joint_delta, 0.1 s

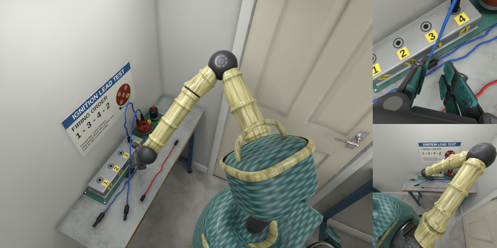R joints 121 14 52 123 66 54 -41, 643 82 110, 49 9 -87, -29 -92 -27, 30. Torso joints 670. Base. Camera 31 272 1129, 49 -42 -76, -62 -78 3

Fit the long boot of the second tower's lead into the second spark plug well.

R479468552454687500456500 T499 B500500500
